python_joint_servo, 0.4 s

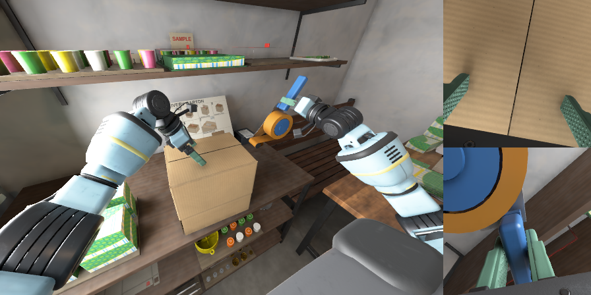R joints 35 61 13 113 40 -39 -125, 577 -505 431, 100 -3 0, 3 87 50, 22. L joints 99 -15 -38 45 61 -94 -44, 587 -137 297, -1 -50 -86, -100 3 -1, 109. Torso joints 453. Base. Head -25 34. Camera 165 -37 607, 75 -35 -56, -42 -91 0
right.servo_j([0.607, 1.057, 0.221, 1.967, 0.691, -0.680, -2.190])
right.gripper.move(0.022)
left.servo_j([1.726, -0.265, -0.666, 0.781, 1.058, -1.634, -0.771])
left.gripper.move(0.109)
torso.move(0.453)
base.move(0.000, 0.000, 0.000)
head.move(-0.435, 0.600)

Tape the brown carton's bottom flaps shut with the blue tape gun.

right.servo_j([0.584, 1.025, 0.225, 1.966, 0.666, -0.656, -2.186])
right.gripper.move(0.000)
left.servo_j([1.706, -0.289, -0.606, 0.771, 0.989, -1.655, -0.791])
left.gripper.move(0.110)
